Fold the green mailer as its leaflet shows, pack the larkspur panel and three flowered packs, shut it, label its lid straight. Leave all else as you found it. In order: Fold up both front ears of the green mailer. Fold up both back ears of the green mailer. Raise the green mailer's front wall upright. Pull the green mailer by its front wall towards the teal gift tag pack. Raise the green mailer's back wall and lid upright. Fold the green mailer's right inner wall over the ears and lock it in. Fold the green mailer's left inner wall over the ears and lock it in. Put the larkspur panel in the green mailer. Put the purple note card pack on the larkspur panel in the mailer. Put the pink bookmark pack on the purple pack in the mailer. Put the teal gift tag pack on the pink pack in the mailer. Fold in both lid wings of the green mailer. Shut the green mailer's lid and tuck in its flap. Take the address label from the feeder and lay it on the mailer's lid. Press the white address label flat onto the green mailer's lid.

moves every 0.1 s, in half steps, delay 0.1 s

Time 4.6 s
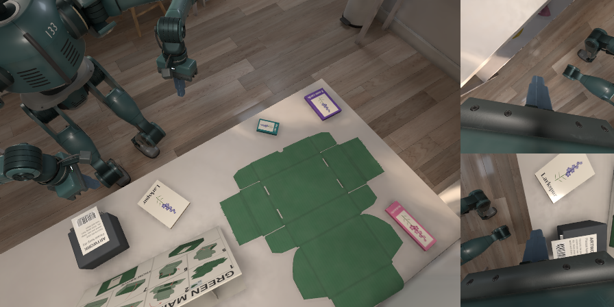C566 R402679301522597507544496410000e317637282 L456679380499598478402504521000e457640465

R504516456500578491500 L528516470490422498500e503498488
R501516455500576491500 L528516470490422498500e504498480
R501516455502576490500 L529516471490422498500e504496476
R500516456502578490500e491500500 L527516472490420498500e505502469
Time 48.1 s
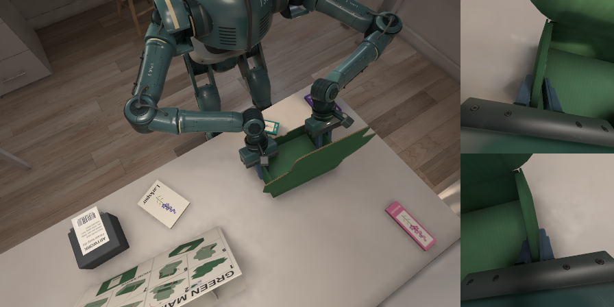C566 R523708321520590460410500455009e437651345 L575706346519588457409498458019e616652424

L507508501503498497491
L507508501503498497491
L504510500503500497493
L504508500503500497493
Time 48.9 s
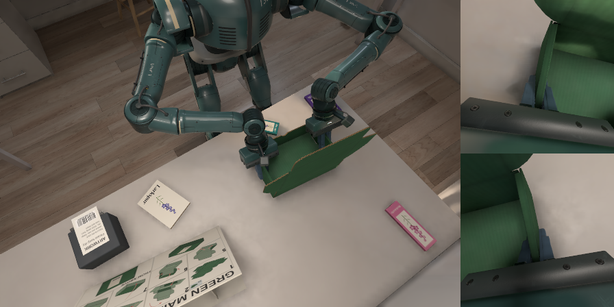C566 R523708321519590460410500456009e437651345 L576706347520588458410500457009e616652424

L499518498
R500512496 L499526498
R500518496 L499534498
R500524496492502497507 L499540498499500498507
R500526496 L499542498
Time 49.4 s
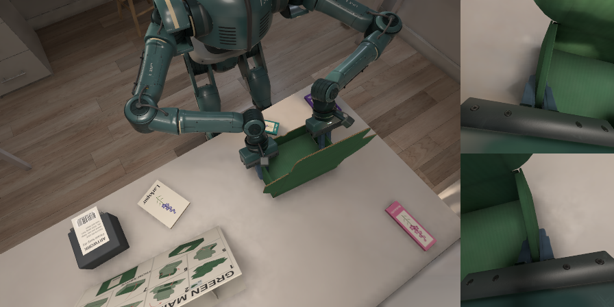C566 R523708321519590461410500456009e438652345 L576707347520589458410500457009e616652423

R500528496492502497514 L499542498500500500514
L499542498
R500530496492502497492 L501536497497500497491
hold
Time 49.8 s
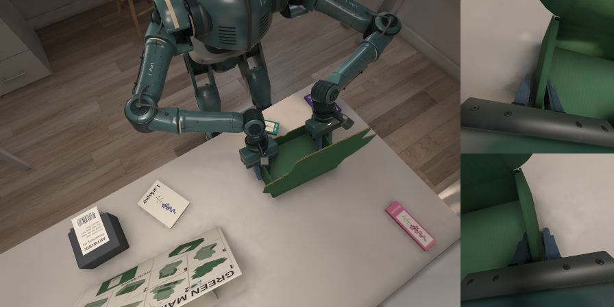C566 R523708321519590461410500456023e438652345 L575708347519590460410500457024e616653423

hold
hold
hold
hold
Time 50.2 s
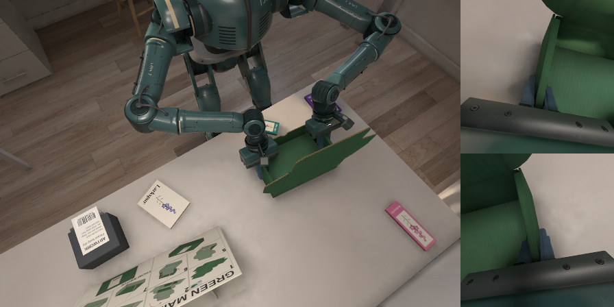C566 R523708322519590461410500456010e438652345 L575708347519590461410500457011e616653423

hold
R499504494490500498514 L502506495491500495514
R500482496e496486500 L502486495
R499478494 L502482495
L501486497
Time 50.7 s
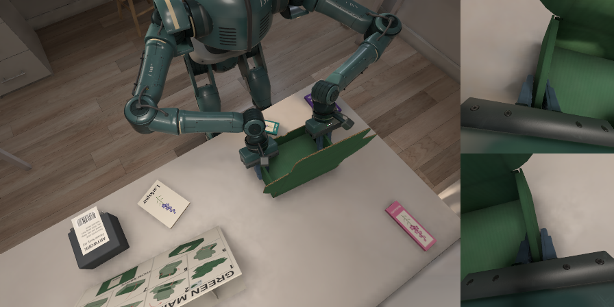C566 R523706321519589459410499456023e437650345 L575707347520589460410501457024e616651423

hold
R502500499
R503500501500500500500
hold
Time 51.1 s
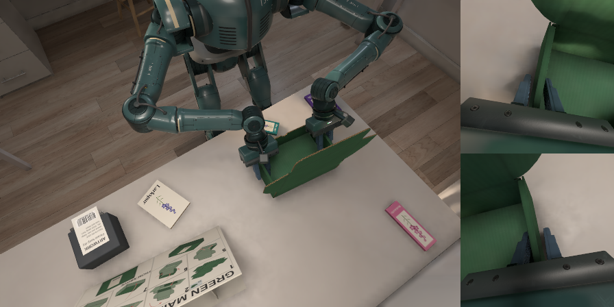C566 R523706321520588457410499456024e437650345 L575706347521588458410500457024e616651423

hold
hold
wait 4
R495454504 L499452507
R490408507500500500506 L498404514503500501500
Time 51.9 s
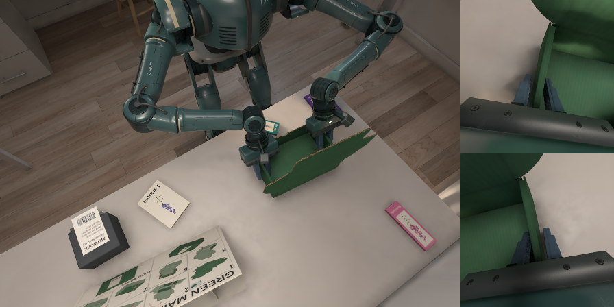C566 R523705321520588458410499456024e437650345 L575706347521588457410500457024e616651424

R472402502503496501500 L510390531506502504500
R453434493507492506513 L524416548514502507500
R426470479511486510500 L548442570522502510500
R404496469513480514517 L561460589528502513500
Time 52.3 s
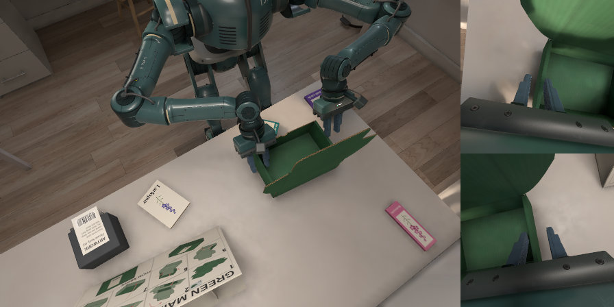C566 R517688321520589460411499454039e431642345 L578686353518590462410500457024e619643428

R390510463515478513500 L570470600532502516500
R388514463515478513518e422498532 L566474595529502515500e530486583
R386516462516478515500 L542484562519500509500
R386516462516478515518
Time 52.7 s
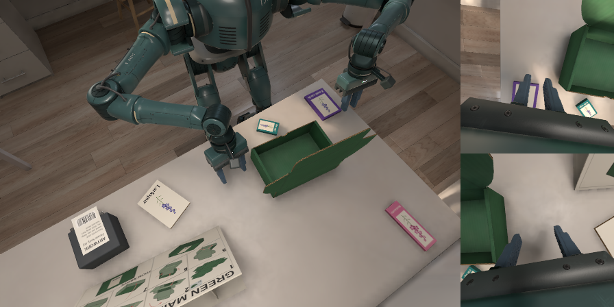C566 R496689314516595472420496441065e415642351 L591679372508598480409500459024e627639444

R386518462517478514500 L503502501
R386516462516478515518
R386514462516478515500
R386516462516478515518
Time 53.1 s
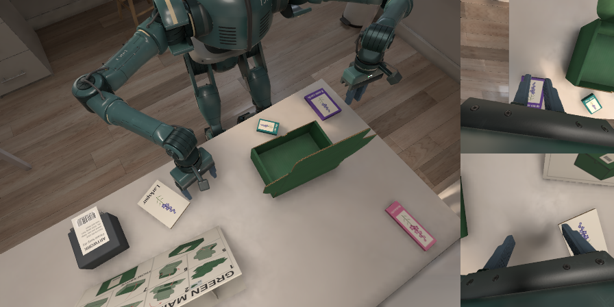C566 R469692305509599487432497427096e403643358 L593678375507598484409500458024e627639447

R386516462516478515500
R394514465515478513500
R433508478509486509500
R474502492
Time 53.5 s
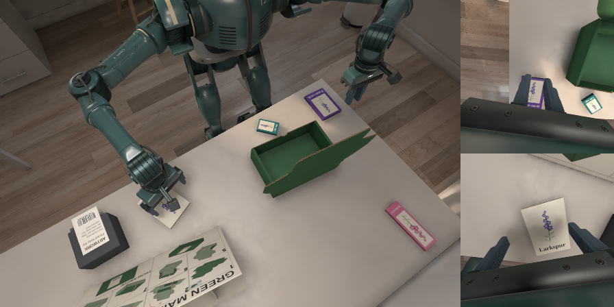C566 R448695298501600498443500418110e401643359 L593678375508598484409500458024e627639447

hold
hold
R493532503
R485560507e488510508
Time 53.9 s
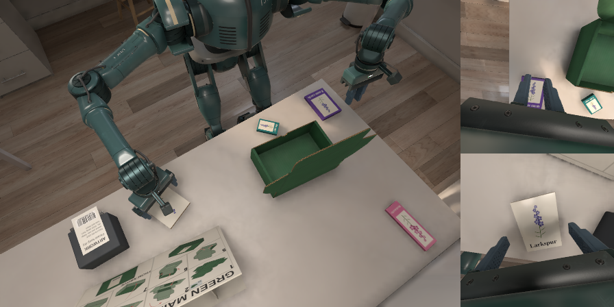C566 R444695297500600500445499417110e401643359 L593678375508598484409500458024e627639446

R484566509
R492552506
R495542503
R498534501
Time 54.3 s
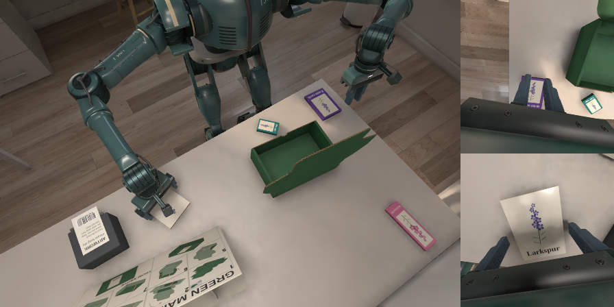C566 R442707299499600500445499416110e399646361 L593678375508598484409500458024e627639446

R500518500
hold
hold
R500500500500500500482
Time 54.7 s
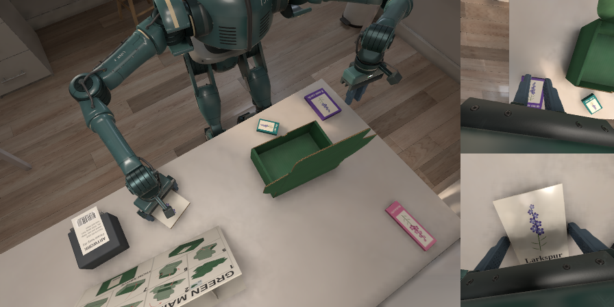C566 R442712299499600500445499416110e399647361 L593678375508598484409500458024e627639446

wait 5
R500500500500500500490
hold
hold
hold
hold
R504466500500498500500
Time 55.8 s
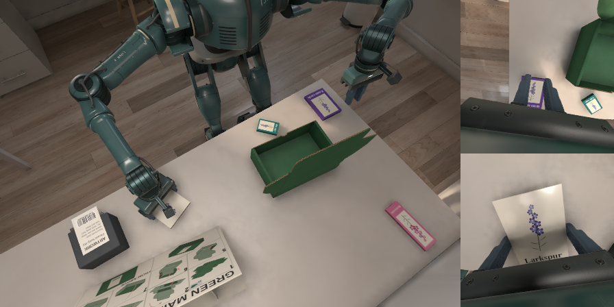C566 R442712299499600500445499416099e399647361 L593678375508598484409500458024e627639446

R512434503500496500500
R542428514500488500500
R571448525501478502500
R597464530501470502500
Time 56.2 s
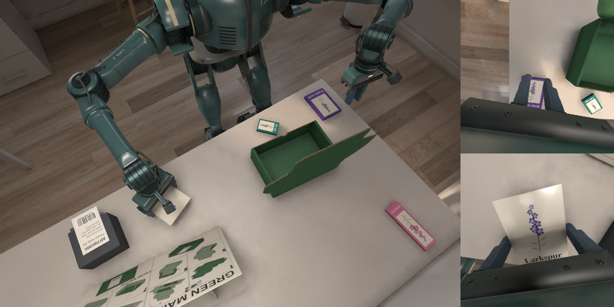C566 R445701300500600499448499414099e400644360 L593678375508598484409500458024e627639446

R610472533500466500500e546486470 Le501500502
R613474536500464500500
R614474538502464499500
R616476537502464499500
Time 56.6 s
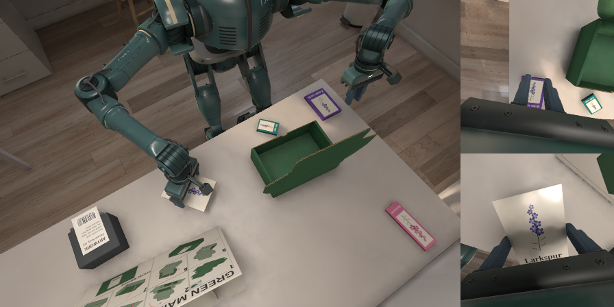C566 R467695307499600499470499405099e409642354 L593678375508598484409500458024e627639446

R614476538500464500500
R614476538500464500500
R614476538502466499500
R615482539502466499500
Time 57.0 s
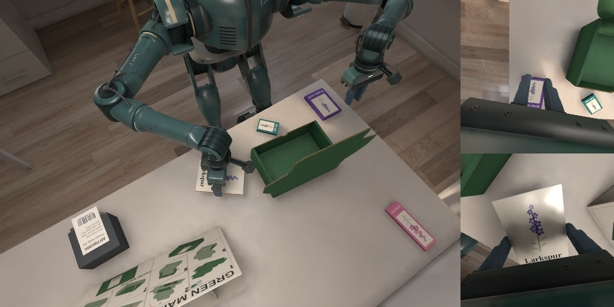C566 R495689316499600500499500400099e429640346 L593678375508598484409500458024e627639446

R614486542500468500500e593484486
R612492543499470498500
R613496545499472498500
R612502547500472500500
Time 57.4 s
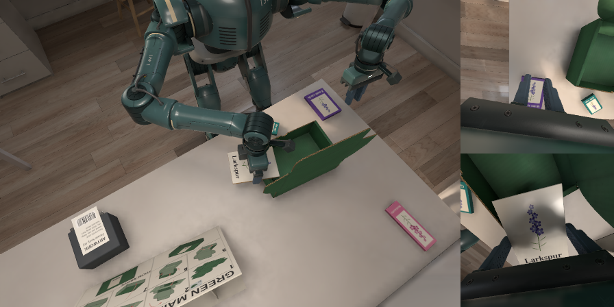C566 R519686324499600500522500403099e449637344 L593678375508598484409500458024e627639446

R612504547500474500500
R612506547500474500500
R605506546499476498500
R567504531499484498500
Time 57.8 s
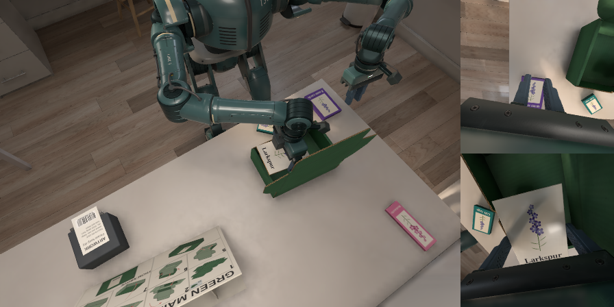C566 R539687333498600500539501408099e466637346 L593678375508598484409500458024e627639446

hold
hold
hold
R500500500
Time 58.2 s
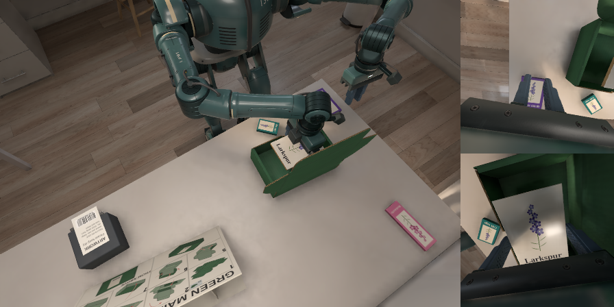C566 R548688337499600499545500411099e474638349 L593678375508598484409500458024e627639446

hold
R503520497
R507556490
R506584489
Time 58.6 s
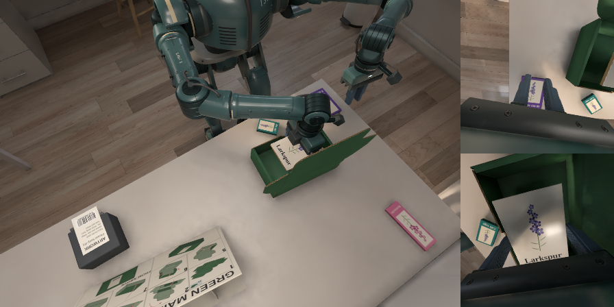C566 R548691337499600499545500411099e474638348 L593678375508598484409500458024e627639446

R503590492
R503578497
R501558497
R499534498
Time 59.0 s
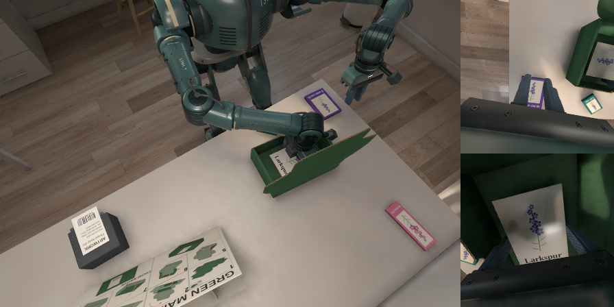C566 R549709335499600500545500411099e476649349 L593678375508598484409500458024e627639446

R500516500
R500504500500500500514
R498504501501500502509
hold
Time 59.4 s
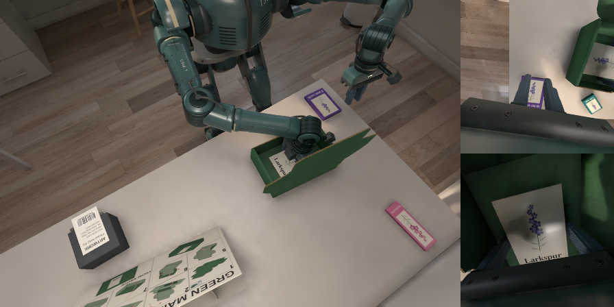C566 R549711335499600499545500411108e476649349 L593678375508598484409500458024e627639446

hold
hold
hold
R497454503 L484534532518498510540
R494408507 L469568561534494517540
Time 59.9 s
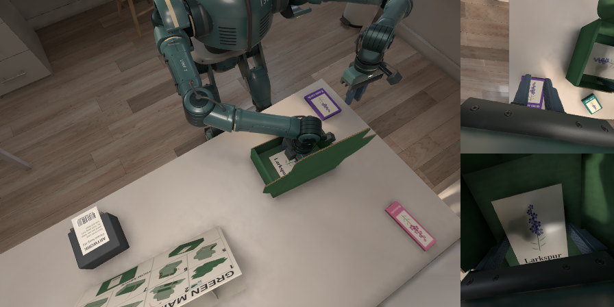C566 R549708335499600500545500411108e475648349 L592681377505599488409500458028e627640447

R485390507499504498500 L461582578542492520540
R471406504501510497500 L463574572541494518540
R446428498502520495500 L476546544527496512540
R425448495502528495500 L491516515511498504540
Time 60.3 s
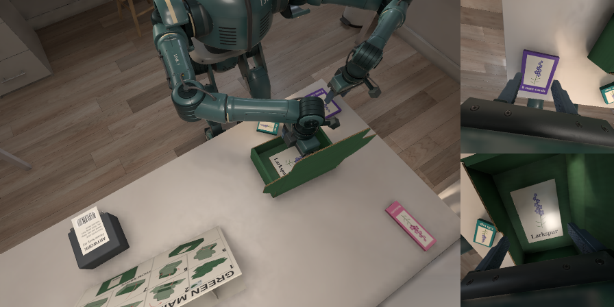C566 R543688336501600499538499408108e467638346 L585695391493599515411501454064e627646447

R405466489501536493500 L498500501501500502540
R393478488500542491500 L500498500500500500536
R388484486502546490500
R385486485502546490500
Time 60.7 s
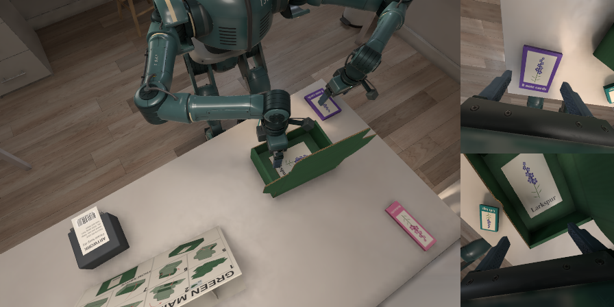C566 R524683334507600498514497401108e450637344 L585695391493598516411501454096e627646447

R385486485502544490500
R387486484502544490500
R387486484502544490500e384498540
R393486488500542491500
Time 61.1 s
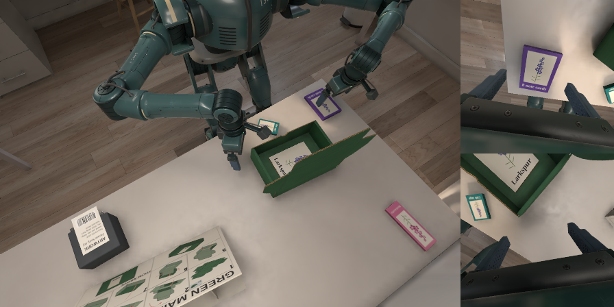C566 R500680331514599496481499402108e423638348 L585695391493599516411501454109e627646447

R432490492500526496500
R476498496
L502502499
hold
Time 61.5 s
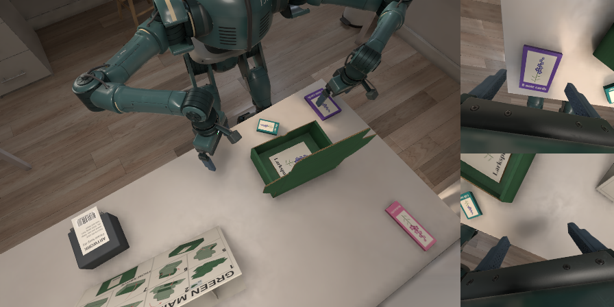C566 R489678329517598494466500406108e409638354 L585695391493599516411501454109e627646447

L499504503
R500500500 L492530512500498500500
L484556523500496500500
L484562523
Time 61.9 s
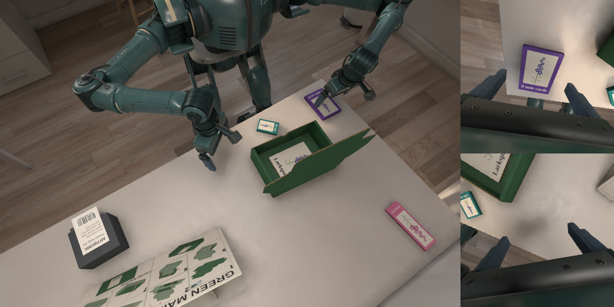C566 R489678329516598494467500406108e409638354 L583701393493599516412501453109e628648448

L488554517500498500500
L494544507e499512503
L499534503e501504502
L500520500
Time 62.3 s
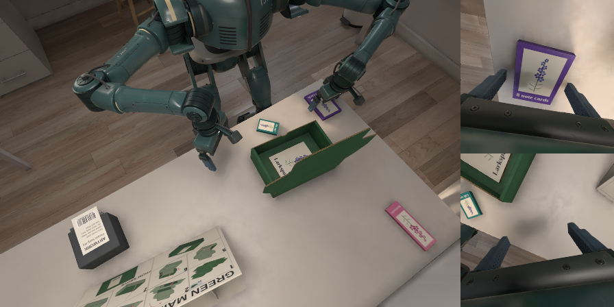C566 R489678329516598494467500406108e409638354 L582710396492598516412501452109e628651449

hold
hold
L500504500500500500469
hold
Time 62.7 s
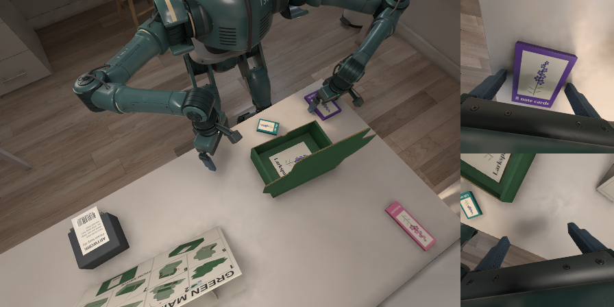C566 R489678329516598494467500406108e409638354 L582711396492599515412500452109e628651449

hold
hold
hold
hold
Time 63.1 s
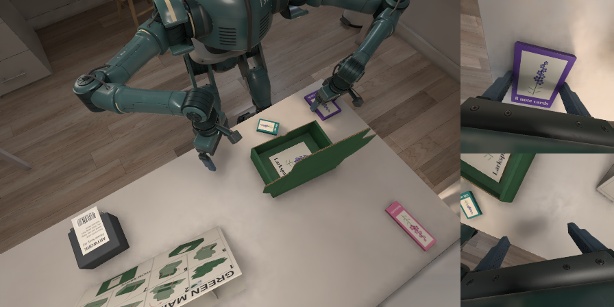C566 R489678329516598494467500406108e409638354 L582711395492599515412500452084e628651449

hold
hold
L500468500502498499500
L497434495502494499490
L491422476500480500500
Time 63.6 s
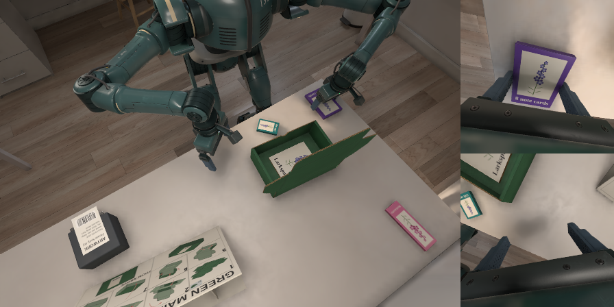C566 R489678329516599494467500406108e409638354 L582705395492599515413500450084e628649449

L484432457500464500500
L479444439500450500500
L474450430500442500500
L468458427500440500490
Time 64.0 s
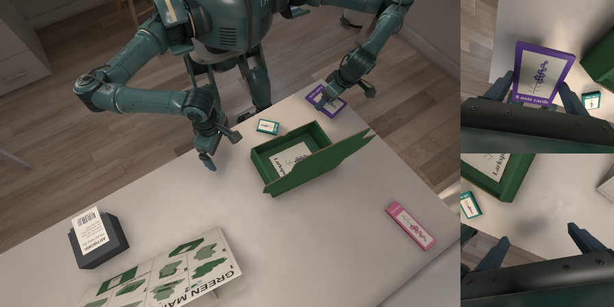C566 R489678329516598494467500406108e409638354 L578693385488599512430501428083e626645443

L463464425498440501500
L457476421497438499500
L452486419500438500500
L445494415500440500500
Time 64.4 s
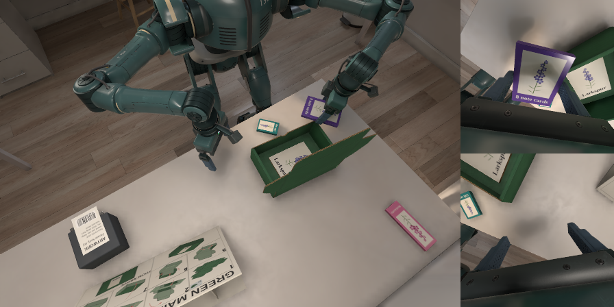C566 R489678329516598494467500406108e409638354 L570687369484599506469500405083e620642430

L440500413497440499500
L438504414497438499500
L437504412498438501500
L437504412498440501500
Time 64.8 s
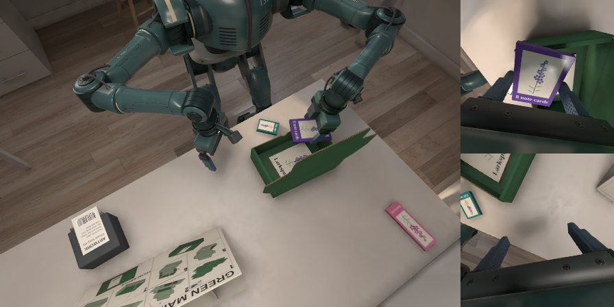C566 R489678329516599494467500406108e409638354 L558687351483599498513500401083e610641415

L441504419499444498500
L463502449499464498500
L487500482498486501500
hold
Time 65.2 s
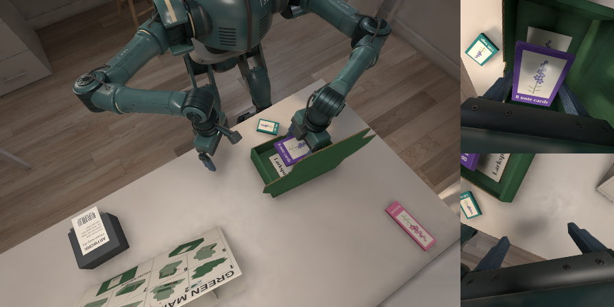C566 R489678329516598494467500406108e409638354 L548688337485599493544500410083e597640404

hold
L505534491
L508568483
L507586486
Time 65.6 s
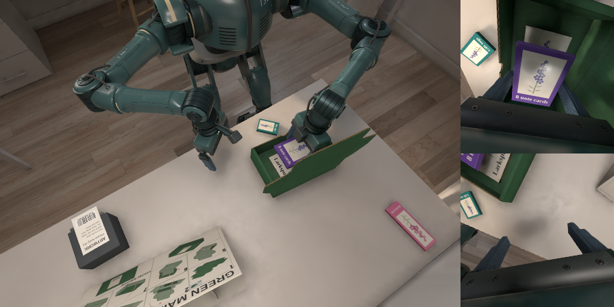C566 R489678329516598494467500406108e409638354 L549694336485599493544500410083e596643403

L503578492
L501562497
L500542500
L500522500
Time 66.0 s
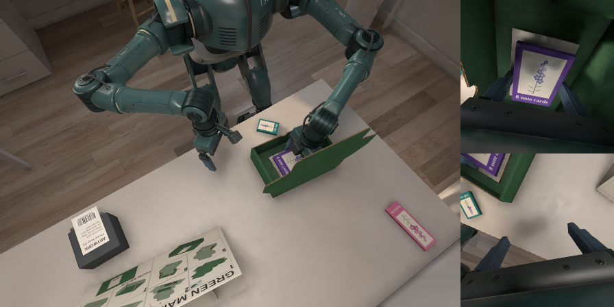C566 R489678329516598494467500406108e409638354 L549708335484598492544500410083e596650403

L501510502501498497514
L503510501501498497513
hold
hold
